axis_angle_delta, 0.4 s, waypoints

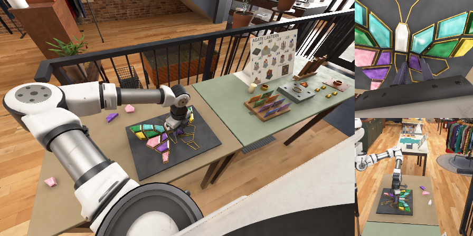R 581 -186 31, 0 0 -100, 40 -92 0, 32. Base. Camera 241 -31 574, 59 -26 -76, -40 -92 0

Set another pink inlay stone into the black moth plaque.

position: 0.1 0.1 1.8
base: 0.0 0.0 0.0
